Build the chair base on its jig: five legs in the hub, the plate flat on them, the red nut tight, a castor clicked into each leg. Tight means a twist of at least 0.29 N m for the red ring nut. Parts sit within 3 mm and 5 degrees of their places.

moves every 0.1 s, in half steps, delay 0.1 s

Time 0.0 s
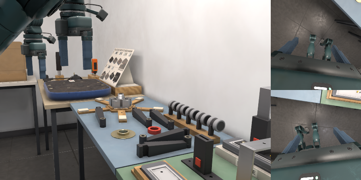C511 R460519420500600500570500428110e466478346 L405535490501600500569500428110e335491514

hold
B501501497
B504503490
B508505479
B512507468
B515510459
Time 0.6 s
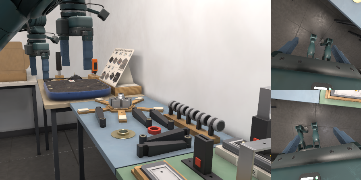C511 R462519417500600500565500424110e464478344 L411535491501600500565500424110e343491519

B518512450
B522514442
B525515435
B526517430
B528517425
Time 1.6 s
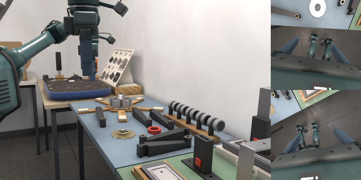C511 R474519392500600500519500402110e438478328 L466535481501600500518500402110e421491540

B527516428
B525515434
B522514441
B519512449
B515510458
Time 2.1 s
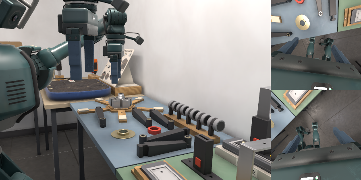C511 R474519380500600500494500400110e424478325 L488535468501600500494500400110e459491536

B512508467
B508506477
B505504487
hold
hold
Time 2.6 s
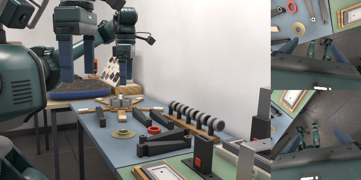C511 R474519376500600500487500401110e420478326 L495535462501600500486500401110e470491533

hold
hold
hold
R500496500 L500496500
R500484500e500484500 L500484500e500484500
R500466500e500466500 L500466500e500466500
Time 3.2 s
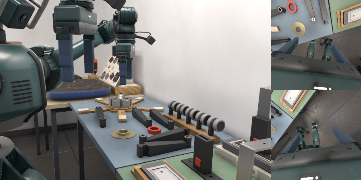C511 R474517376500600500487500401110e420477326 L495534463501600500486500401110e470490533

R500454500e500456500 L500454500e500456500
R500452500e500456502 L500452500e500456498
R500454500e500458502 L500454500e500458498
R500464500e500462498 L500464500e500462500
R500480500e499472496 L500480500e500472502
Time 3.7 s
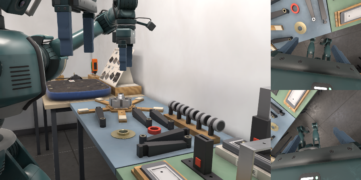C511 R474505376500600500487500401110e420466326 L495521463501600500486500401110e470478533

hold
R500502500 L500502500
hold
hold
L513524492500492500500
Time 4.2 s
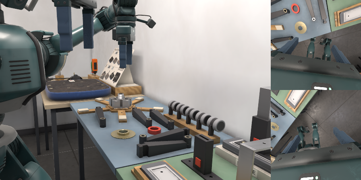C511 R474505376500600500487500401110e420464326 L494521463501600500486500401110e470477533

L526552486500482500500
L533572481500474500500
L537580476500470500500
L541584475500470500500e528524471
L541584475500470500460e526524470
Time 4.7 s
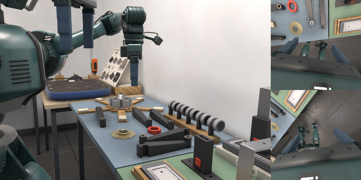C511 R474505376500600500487500401110e420464326 L504540457500600500510500400110e477483527

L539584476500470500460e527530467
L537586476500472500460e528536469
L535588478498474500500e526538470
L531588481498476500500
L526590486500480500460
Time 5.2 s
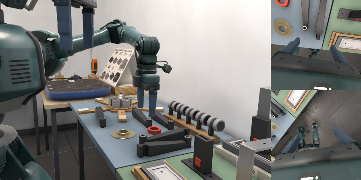C511 R474505376500600500487500401110e420464326 L513564452499600500535500406091e484493518

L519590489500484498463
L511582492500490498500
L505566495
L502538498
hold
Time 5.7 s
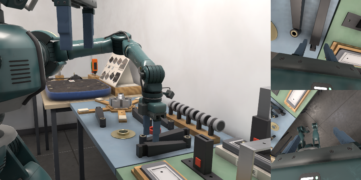C511 R474505376500600500487500401110e420464326 L516583450500600500542500409054e487503514

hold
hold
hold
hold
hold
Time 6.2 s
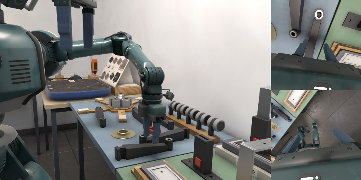C511 R474505376500600500487500401110e420464326 L516583450500600500542500409054e487503514

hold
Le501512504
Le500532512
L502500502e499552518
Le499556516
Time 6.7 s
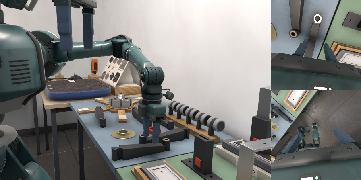C511 R474505376500600500487500401110e420464326 L516583450500600500542500409054e487509516

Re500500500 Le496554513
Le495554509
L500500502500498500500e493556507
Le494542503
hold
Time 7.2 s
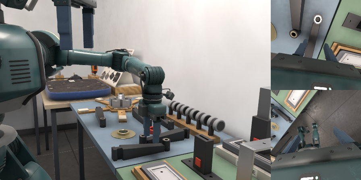C511 R474505376500600500487500401110e420464326 L516583450500600500542500409054e486523518

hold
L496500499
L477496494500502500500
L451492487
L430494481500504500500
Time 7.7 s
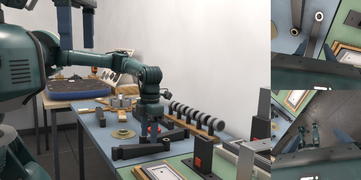C511 R474505376500600500487500401110e420464325 L511582448500600500541500409054e485523519

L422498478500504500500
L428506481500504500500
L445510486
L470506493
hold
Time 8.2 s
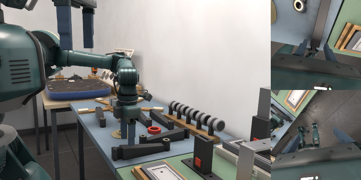C511 R474505376500600500487500401110e420464325 L495583444500600500539500408054e485525519

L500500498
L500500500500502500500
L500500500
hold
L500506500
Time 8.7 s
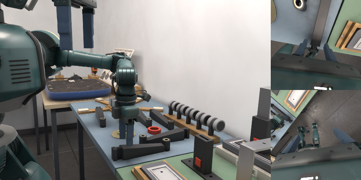C511 R474505376500600500487500401110e420464326 L495583444500600500538500408054e485525518

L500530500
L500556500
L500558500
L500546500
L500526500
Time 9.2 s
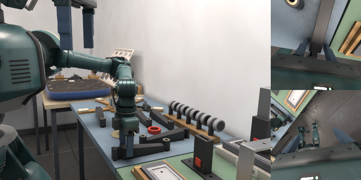C511 R474505376500600500487500401110e420464326 L495595444500600500538500408054e484530518

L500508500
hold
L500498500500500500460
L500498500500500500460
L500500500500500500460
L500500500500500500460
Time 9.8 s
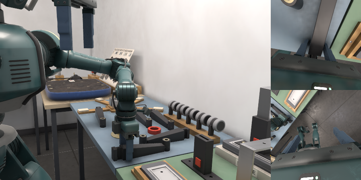C511 R474505376500600500487500401110e420464326 L495595444500600500538500408040e484531518

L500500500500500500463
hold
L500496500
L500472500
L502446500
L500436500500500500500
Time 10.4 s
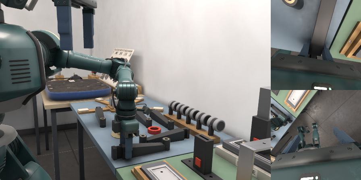C511 R474505376500600500487500401110e420464326 L495591444500600500538500408036e485528518

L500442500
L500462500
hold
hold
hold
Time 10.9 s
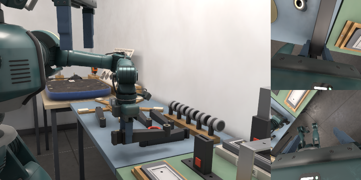C511 R474505376500600500487500401110e420464326 L495582444500600500538500408036e485524519

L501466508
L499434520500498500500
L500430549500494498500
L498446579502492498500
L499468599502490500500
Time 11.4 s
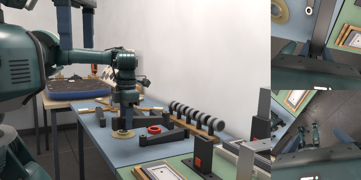C511 R474505376500600500487500401110e420464325 L495569454501600500542499409036e482518528

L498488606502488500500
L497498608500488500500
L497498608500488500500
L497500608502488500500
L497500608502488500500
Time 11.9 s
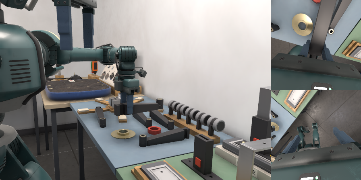C511 R474505376500600500487500401110e420464325 L494567483500600499552499414036e464517553

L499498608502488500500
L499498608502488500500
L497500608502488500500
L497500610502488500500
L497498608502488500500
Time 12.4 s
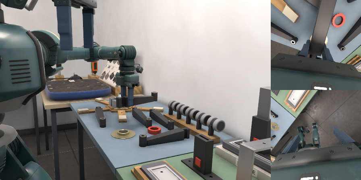C511 R474505376500600500487500401110e420464325 L493567513500600500561499421036e441515567

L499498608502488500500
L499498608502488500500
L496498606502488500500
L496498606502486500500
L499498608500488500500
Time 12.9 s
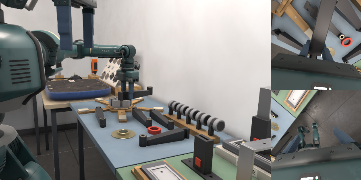C511 R474505376500600500487500401110e420464325 L492567542500600500570500429036e424512572

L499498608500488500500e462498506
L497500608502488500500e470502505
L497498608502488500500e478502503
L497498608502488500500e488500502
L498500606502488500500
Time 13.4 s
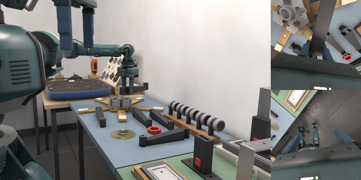C511 R474504376500600500487500401110e420464326 L492567572500600500578500437036e417511573

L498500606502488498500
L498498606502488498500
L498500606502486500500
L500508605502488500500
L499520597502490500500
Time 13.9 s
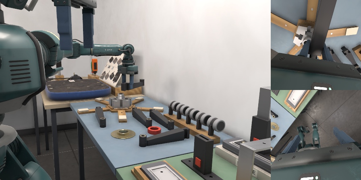C511 R474505376500600500487500401110e420464326 L491568601500600500584500446036e421512572

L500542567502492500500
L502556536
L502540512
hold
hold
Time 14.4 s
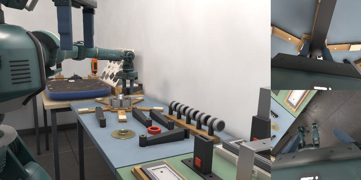C511 R474505376500600500487500401110e420464326 L490577611500600501586500449036e427513571

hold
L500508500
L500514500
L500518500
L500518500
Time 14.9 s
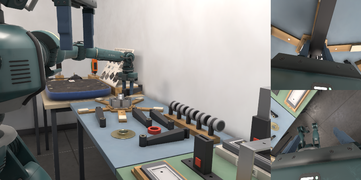C511 R474505376500600500487500401110e420464326 L490580611500600501586500449036e427514571

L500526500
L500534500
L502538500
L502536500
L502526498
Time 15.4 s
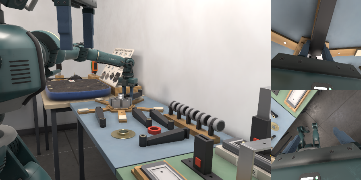C511 R474505376500600500487500401110e420464326 L490589611500600501586500449036e429515571

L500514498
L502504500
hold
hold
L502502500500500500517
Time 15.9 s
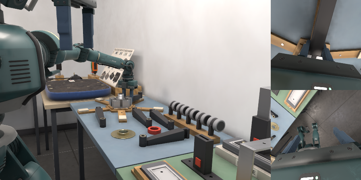C511 R474505376500600500487500401110e420464326 L490590611500600501586500449036e430515571

hold
hold
hold
L498494500
L498464500
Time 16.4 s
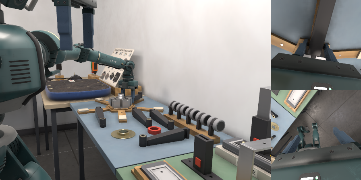C511 R474505376500600500487500401110e420464326 L490590611500600501586500449053e430515571

L500430500500498500500
L504410489500492500500
L510408476500486500500
L517432457500476500500
L524460444500466502500
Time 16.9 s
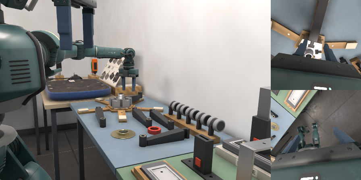C511 R474505376500600500487500401110e420464326 L493570606501600501591500459053e425512572

L528480435500462502500
L530492433500462500500
L530498433500462500500
L528500435500462500500
L528502435500462500500
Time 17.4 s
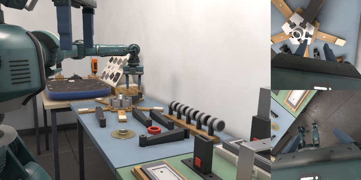C511 R474505376500600500487500401110e420464326 L501567588500600501600500493053e427513571

L528502435498462500500
L528500435498462500500
L528500433500462500500
L528500435500462500500
Re500500500 L528500435500462500500e531498491
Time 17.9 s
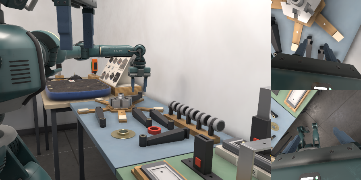C511 R474505376500600500487500401110e420464326 L508567570500600501596500528053e433514570

L530500433500462500500
L530500433500462500500
L528502435500462500500
L528500435500462500500
L528500435500462500500
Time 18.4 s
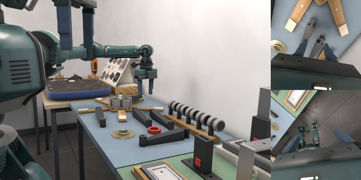C511 R474505376500600500487500401110e420464326 L516567551499600501580500560053e443514566

L528500435500462500500
L528500435500462500500
L528500435500462500500
L528500435500464500500
L528502435500464498500
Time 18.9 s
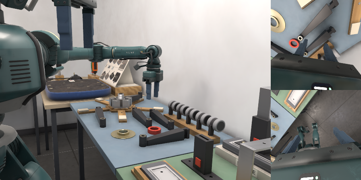C511 R474505376500600500487500401110e420464326 L524567533499600500554500584053e454515560

L528502435500462498500
L528500435500462500500e545494467
L528500435500462500500e543494465
L528500435500462500500
L528500435500462500500
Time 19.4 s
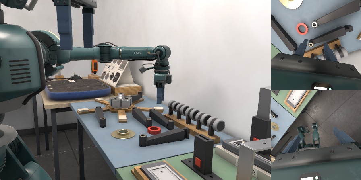C511 R474505376500600500487500401110e420464326 L532567515500600500521500598053e466515551

L528500435500462500500
L528500433500462500500
L528502433500462500500
L530508435500462500500
L530516435500464500500
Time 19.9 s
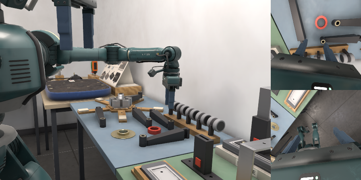C511 R474505376500600500487500401110e420464326 L540568497500600500485500599053e477516538

L526530435500464500500
L525546437500464500500
L519562456500474500500
L510566476500488498500
L503544491500496498500
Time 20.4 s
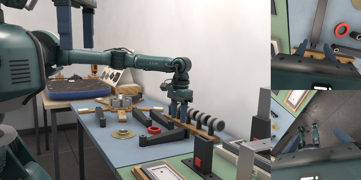C511 R474505376500600500487500401110e420464326 L546581484500600500460500592053e483522526

L500516498
L500500500500500500500
hold
hold
L502530500
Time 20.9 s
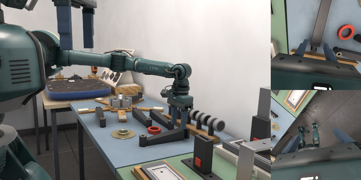C511 R474505376500600500487500401110e420464326 L546583484500600500460500592053e483523525

L502558502500502498500
L500562502
L500544502500500500500
L498524500
L500508500
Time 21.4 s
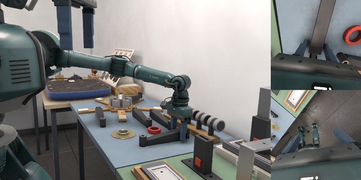C511 R474505376500600500487500401110e420464326 L546595484500600500461500592053e483528524

hold
L500500500500500500460
L500500498500500500460
L500500500500500500460
L500500500500500500461
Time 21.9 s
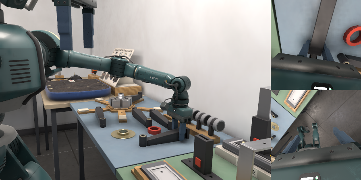C511 R474505376500600500487500401110e420464326 L546595484500600500461500592037e483529523

hold
hold
L500494500
L500472500
L500446500
L500434500
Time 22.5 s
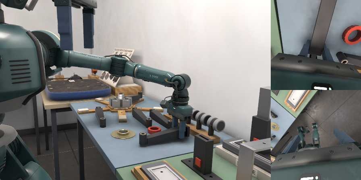C511 R474505376500600500487500401110e420464326 L546589484500600500461500592037e483526525

L500440500
L500462500
hold
hold
hold
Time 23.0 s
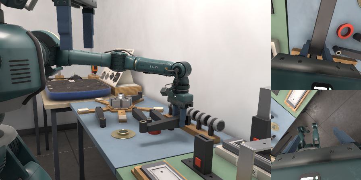C511 R474505376500600500487500401110e420464326 L546581484500600500460500592037e483522526

L495466507
L487436518
L468430541
L449448563
L439470578
